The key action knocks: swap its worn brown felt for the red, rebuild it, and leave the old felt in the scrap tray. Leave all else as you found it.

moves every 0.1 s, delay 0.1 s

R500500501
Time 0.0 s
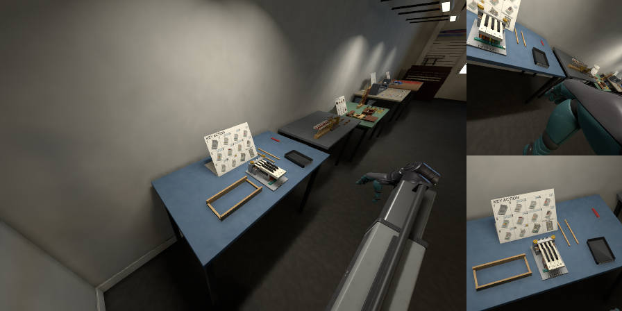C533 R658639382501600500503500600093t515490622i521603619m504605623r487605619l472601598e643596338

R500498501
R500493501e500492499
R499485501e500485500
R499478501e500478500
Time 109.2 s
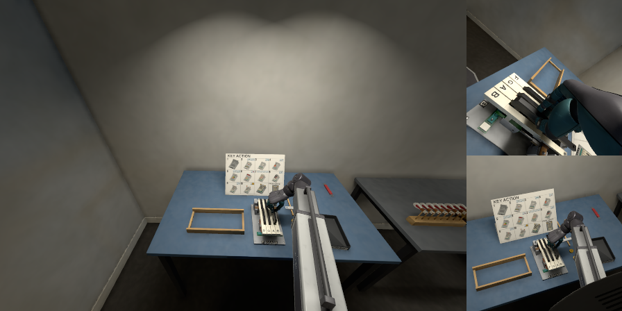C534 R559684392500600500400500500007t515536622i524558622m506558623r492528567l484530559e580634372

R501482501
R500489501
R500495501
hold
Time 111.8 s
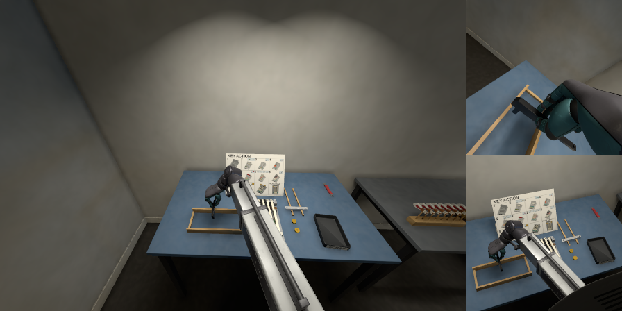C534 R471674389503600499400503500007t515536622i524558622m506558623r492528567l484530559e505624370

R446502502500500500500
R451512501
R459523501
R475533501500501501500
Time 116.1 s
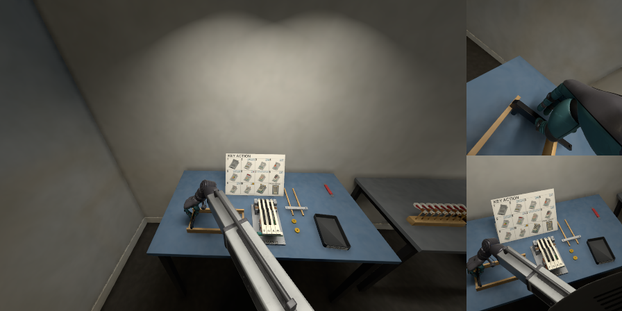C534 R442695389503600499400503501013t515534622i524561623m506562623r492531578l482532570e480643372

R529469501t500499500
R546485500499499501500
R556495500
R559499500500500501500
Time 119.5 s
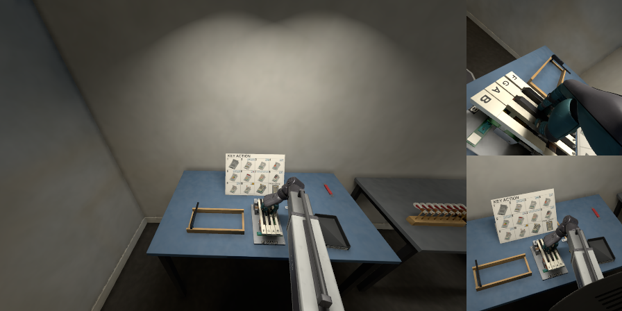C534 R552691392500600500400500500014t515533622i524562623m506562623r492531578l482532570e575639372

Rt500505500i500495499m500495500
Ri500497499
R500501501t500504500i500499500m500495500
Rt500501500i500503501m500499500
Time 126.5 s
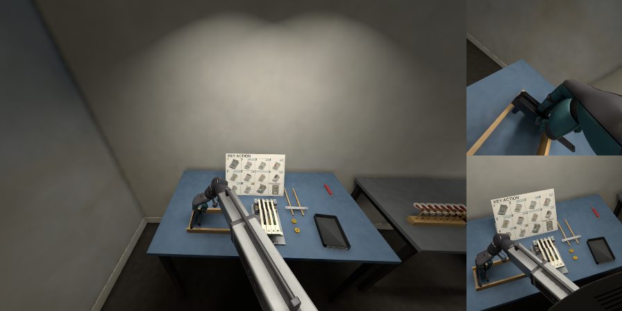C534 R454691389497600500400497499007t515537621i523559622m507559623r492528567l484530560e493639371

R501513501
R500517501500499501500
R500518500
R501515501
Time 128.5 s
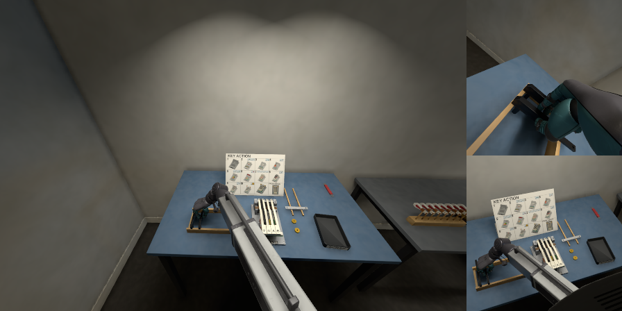C534 R453700389497600500400497498014t515533622i523563623m507563623r493528568l483529560e493648371

R501491500r499501506l499502506
R501481500t500501500l500501504
R503469501r500501503l500501502
R509462501r500501503l500501502
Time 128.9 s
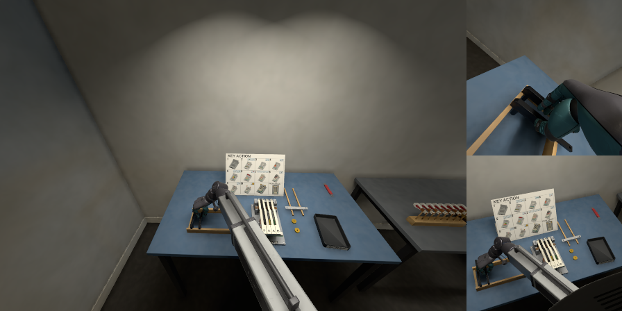C534 R453696389497600500400497498014t515533622i523562623m507563622r492529574l482531565e493644371

R526470500l500501502
R543483500499500499500r500501503l500501505
R552493500
R555498500500500499500
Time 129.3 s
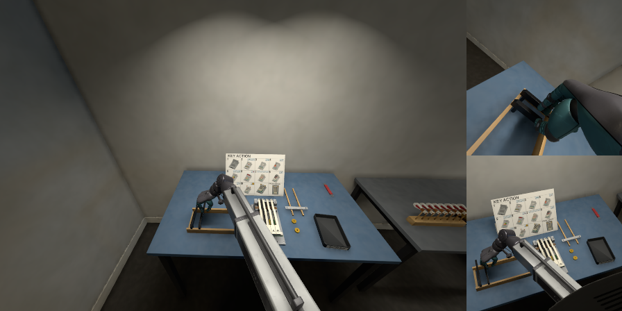C534 R463684389497600500400497499014t515533622i523562623m507563622r492530577l482532568e502634370

R556500500
R556500500
R556500500
R556501500
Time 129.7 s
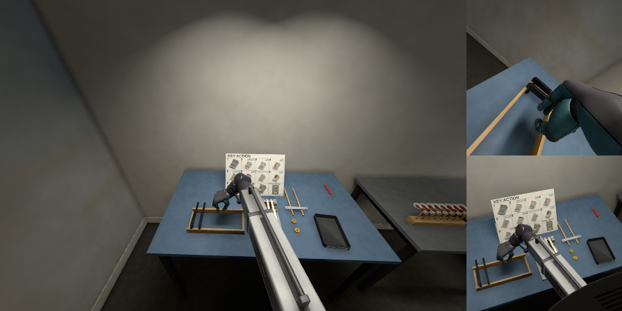C534 R486684389497600500400497499014t515533622i523562623m507563622r492531579l482532570e520633369

R557501500
R556501500500500498500
R556501500
R556500500
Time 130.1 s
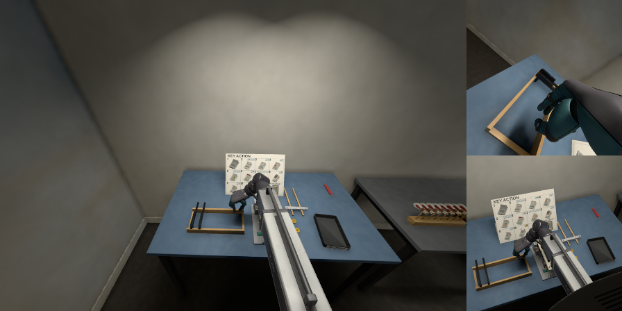C534 R510684393498600500400498499014t515533622i523562623m507563622r492531579l482532570e541633372

R555500500499500499500
R554501500
R549501500
R541501500500500499500
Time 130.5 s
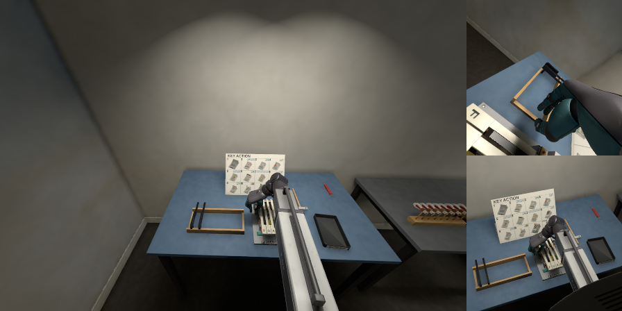C534 R533684393499600500400499499014t515533622i523562623m507563622r492531579l482532570e559633372

R528503501
R515506501
R506505501
hold
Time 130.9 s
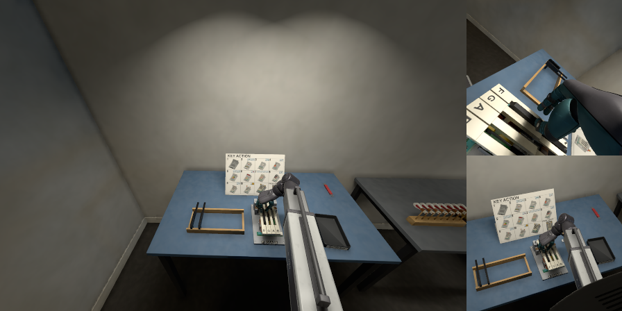C534 R545685392499600500400499499014t515533622i523562623m507563622r492531579l482532570e569634372

R501500500500500499500
hold
hold
R500500501
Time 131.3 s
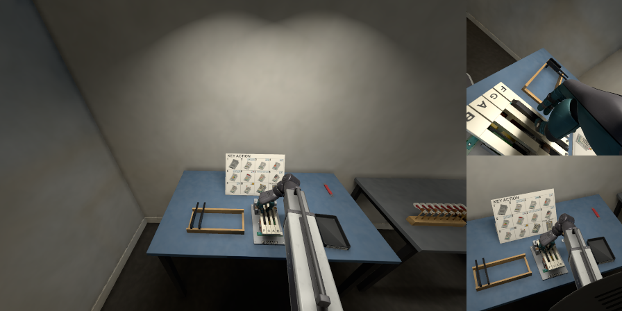C534 R546685392500600500400500499014t515533622i523562623m507563622r492531579l482532570e569634372

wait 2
R500507501
R500513501
R501514501
R501511501
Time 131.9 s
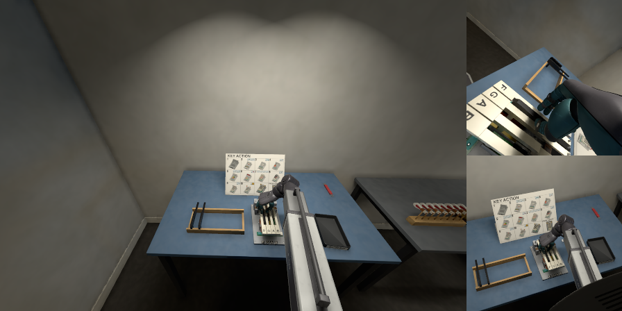C534 R546688393500600500400500499014t515533622i523562623m507563622r492531579l482532570e569636372

hold
R500502500
hold
hold
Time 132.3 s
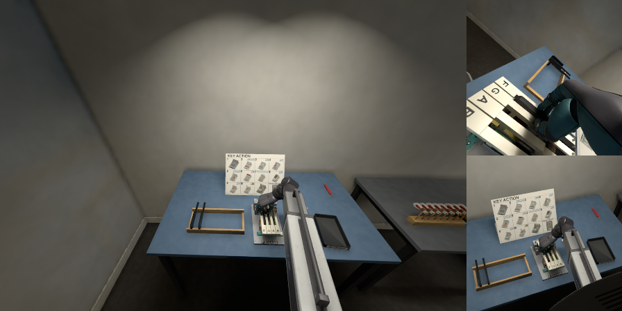C534 R546691393500600500400500499014t515533622i523562623m507563622r492531579l482532570e569639372

Rt500501500i500498499
Rt500504500i500495499m500496501
R500500501i500497499
Rt500504500i500499500m500496500
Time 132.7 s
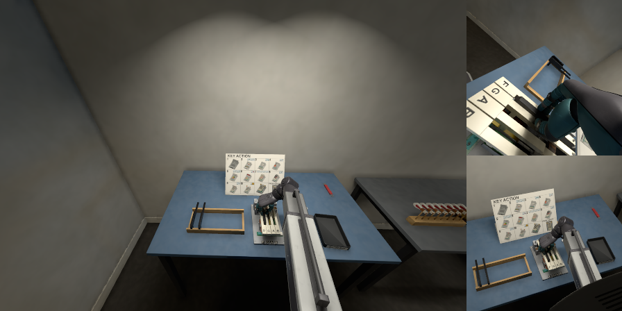C534 R546691392500600500400500499012t515534622i523560622m507562622r492531579l482532570e569639372

Rt500499500i500504501m500494500
Rt500501499m499498499
Rt501506498i500501500m499497499r500500498l500500499
Rt501513496i499496499m499496498r500499496l501499496
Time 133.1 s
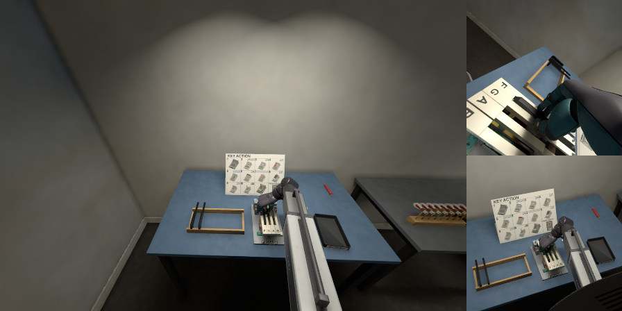C534 R546691393500600500400500499011t515534622i524562623m507557624r492531579l482532570e569639372

Rt501514495m500494497l502499496
Rt501511496i499496499r500499496l502499496
Rm500492496r500499496l502499496
Rr500499496l501499496
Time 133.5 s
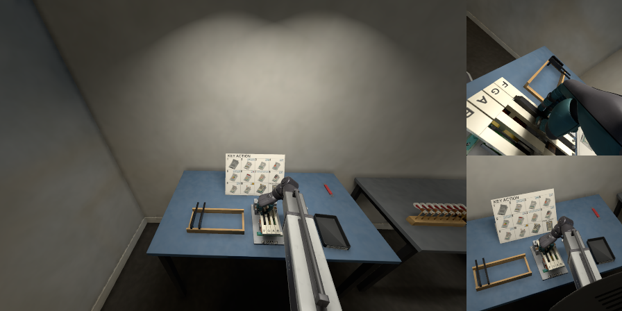C534 R546691393500600500400500499007t515538621i523560622m507559623r492530575l483531566e569639372

Rr500499496l501499496
Rm499492497r500499496l501500496
Rr500499496
Rr500499496l500500498
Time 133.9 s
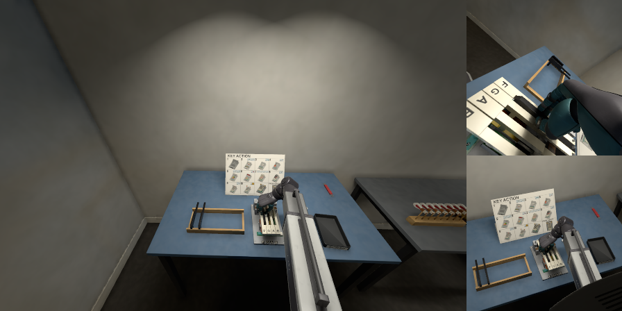C534 R546691393500600500400500499007t515538621i523560622m507559623r492529570l484530560e569639372

Rr500499496l500500498
hold
Rr500500497l501500503
Rm499495498
hold
Rl501500503
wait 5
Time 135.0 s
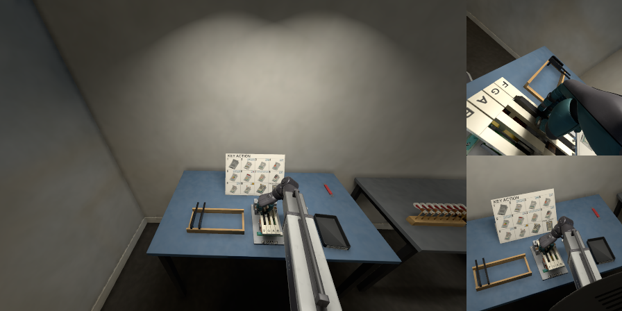C534 R546691393500600500400500499007t515538621i523560622m506559623r493528567l484530560e569639372

hold
R501495501
R501489501
R500484501
R500482501
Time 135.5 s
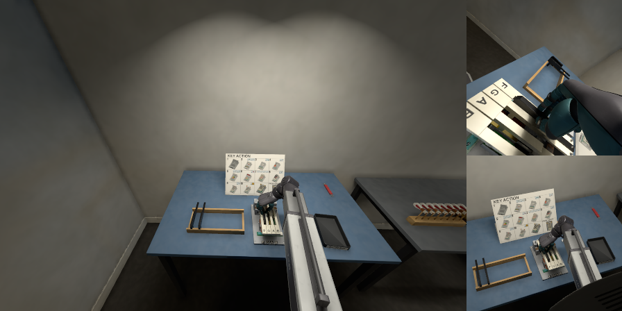C534 R546689393500600500400500499007t515538621i523560622m506559623r493528567l484530560e569637372

R501478501
R501477501l499500503
R500482500m500495498
R500489500
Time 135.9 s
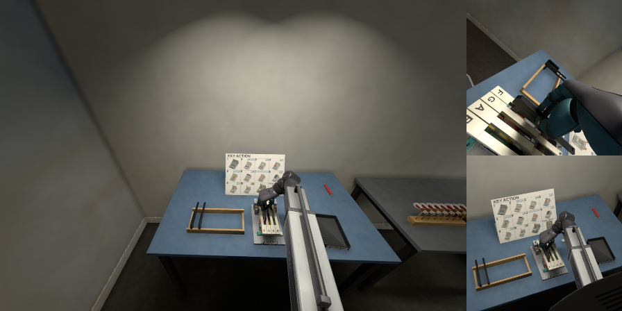C534 R546680393500600500400500499007t515538621i523561622m506559623r493528567l484530560e569629372

R501495501l500500503
R501498501m500496498
hold
hold
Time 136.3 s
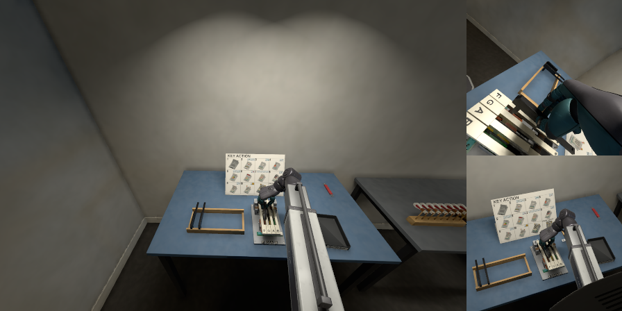C534 R546677393500600500400500499007t515538621i523561622m507559623r493528566l482529562e569627372

hold
R495494501
R488489501
R473492500500500501500
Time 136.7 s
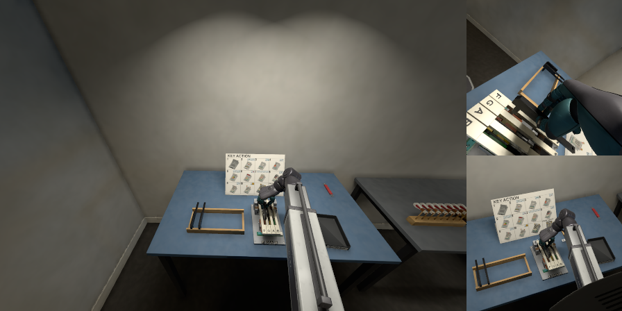C534 R545676393500600500400500499007t515538621i523561622m507560623r493528566l482529563e568626372

R460498500
R451500501500499502500
R447500501
R445500501
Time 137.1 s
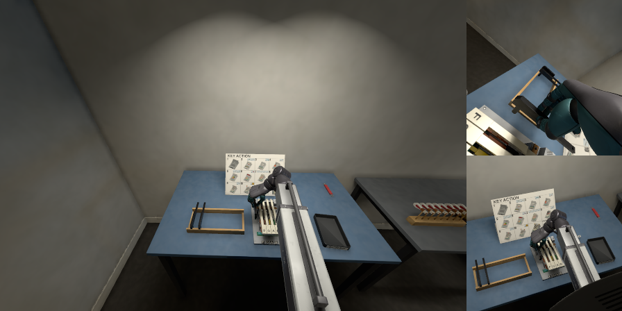C534 R530674393499600500400499499007t515538621i523561622m507560623r493528566l482529563e556625372

R445500501500500502500
R446500501501499503500
R445500501
R445500501
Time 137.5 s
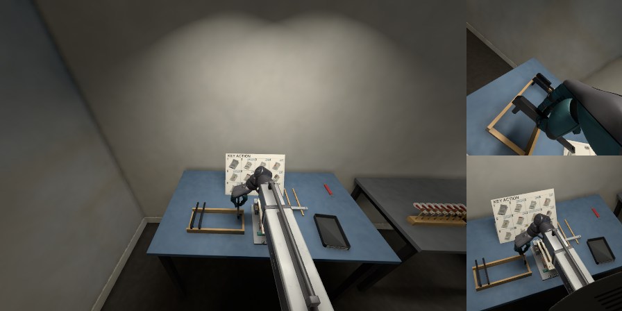C534 R506674393498600500400498498007t515538621i523561622m507560623r493528566l482529563e538625373

R446500501500500502500
R446500501500500503500
R447503501
R452513501501499502500
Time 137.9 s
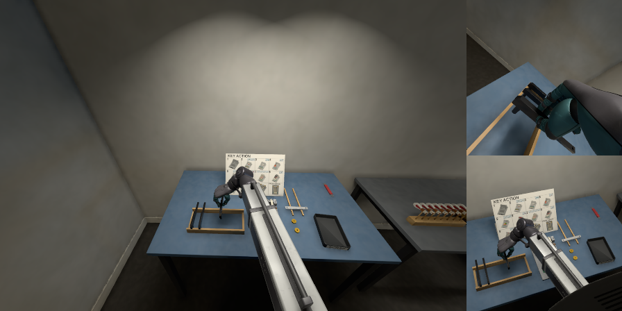C534 R481673389496600500400496497007t515538621i523561622m507560623r493528566l482529563e517625369

R460525501501499502500
R477533501
R493535500
R501528500
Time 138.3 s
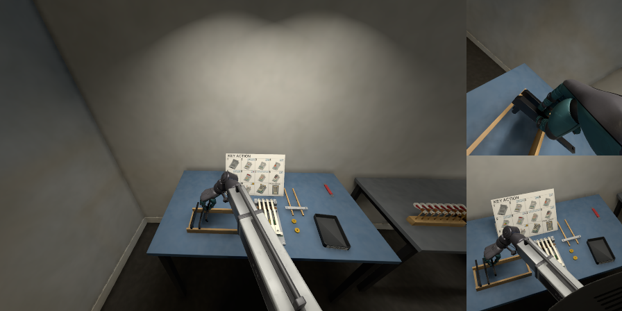C534 R465682389494600501400494496007t515538621i523561622m507560623r493528566l482529563e504633370

R502518501
R501508501
hold
hold
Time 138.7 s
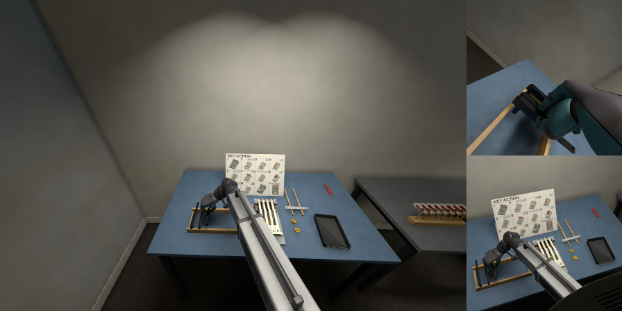C534 R465691389494600501400494496007t515538621i523561622m507560623r493528566l482529563e504640370

hold
hold
R501506501
R502513501499501500500
R502518500
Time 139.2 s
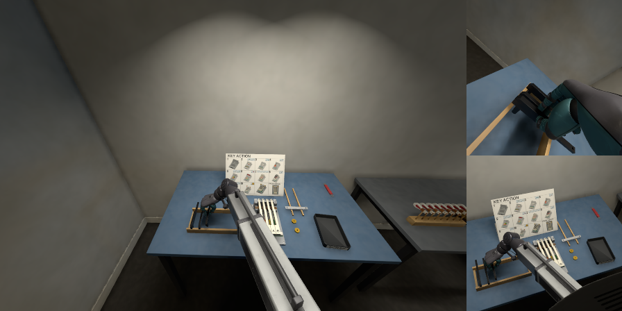C534 R464693389494600501400494496007t515538621i523561622m507560623r493528566l482529563e504641370

R502518500
R501514501
R501510501
hold
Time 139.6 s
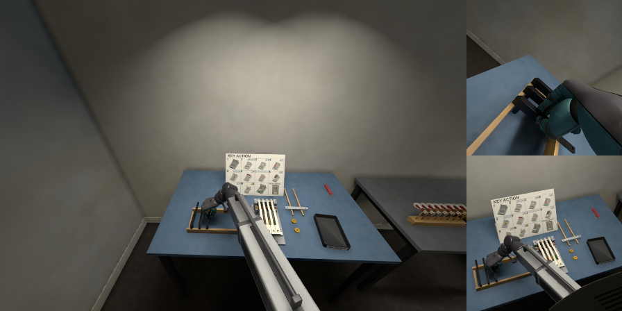C534 R465700389494600501400494497007t515538621i523561622m507560623r493528566l482529563e504647370

R501501500
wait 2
R501501501t501507498i500497500m500497499
Rt500502500i500499500m500499500r500500499
Rt500499500i500501500m500501500r500500499l500500499
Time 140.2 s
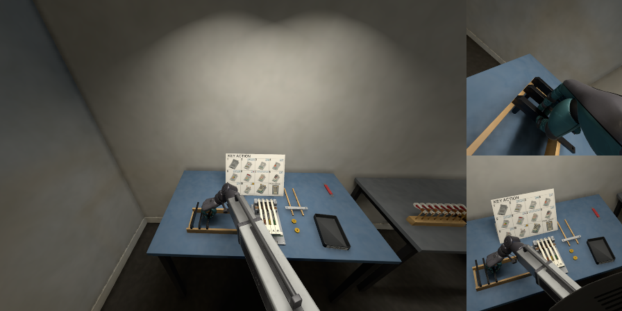C534 R465700389494600501400494497007t515538621i523561623m507560623r493528566l482529563e504648370

Rr499500500l500500499
Rt500499500i500501500m500501500r499500500l501500500
Rt500499500i500501500m500501500r500500501l500500501
Rt500498500i500502500m500502500r501500500
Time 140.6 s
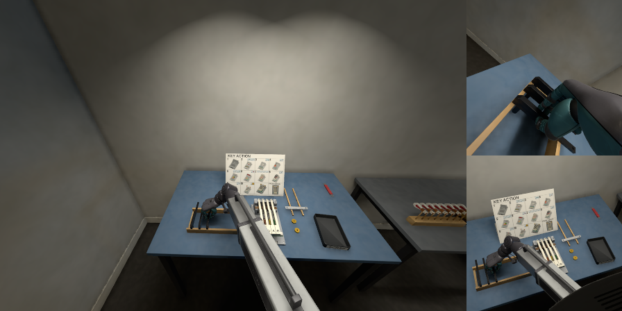C534 R465700389494600501400494497010t515537621i523562623m507561623r492528566l481529562e504648370

R501500500t500498500
Rt500497500m500503500r500500502l501501502
Rt500497500i500501500r499501505l500502504
Rt500497500m500501499r499501506l501502505
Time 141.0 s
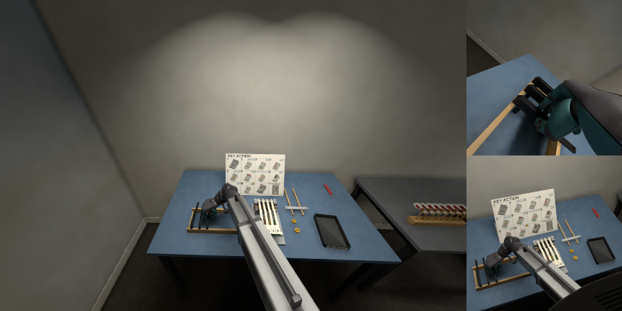C534 R465701389494600501400494497015t515534621i523564623m507564623r493528567l481529564e504648370

Rr499500505l501502505
Ri501499500r499501503l501501502
Rr499501503l501501502
Rr499501503l501501502
hold
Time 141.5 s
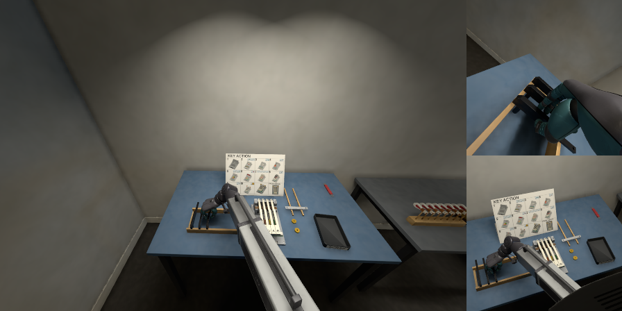C534 R465701389494600501400494497017t515532621i524564623m507564622r492530574l481531569e504648370

R501494500t500501500m499500500r500501503
R501486500t501506498i499498499m499497499r500501500l501500499
R505476500t500501500i499500500m499500500r500501501l501501500
R511467500t500504499i499499500m500498500r500500499l501500499
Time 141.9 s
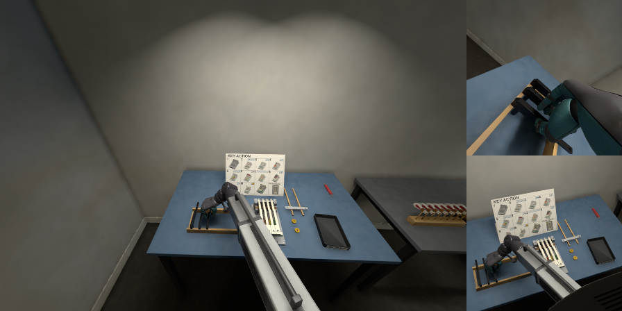C534 R465697388494600501400494497013t516535621i524562622m506563622r492531577l481532570e504646370

R524471499t500506498i500497500m500497499r500499496l502500497
R541484497499501499500t500497501i501501500m500500501r500500501l501500501
R553496496
R557500495
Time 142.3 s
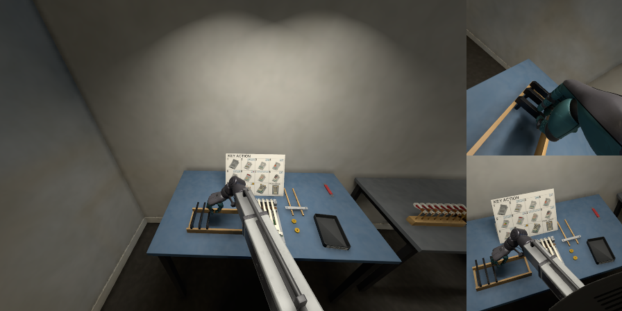C534 R477687388494600500400494498011t515536620i524562623m506562622r492531576l482532569e512637368

R557501496500500498500i500501500
R558500496
R557500496
R557501495499500498500
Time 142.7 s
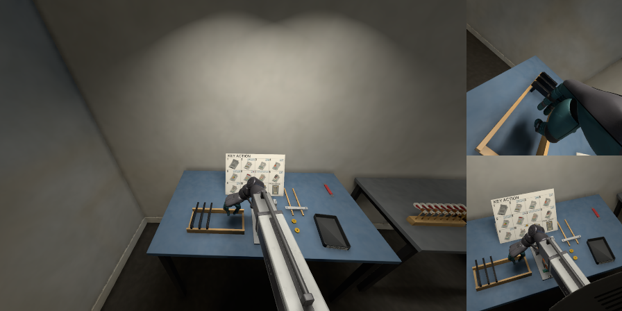C534 R501687385495600501400496498016t515532622i524564623m506563623r492531578l482532570e531637365

R558501495
R557500496
R557500496500501498500
R557501496
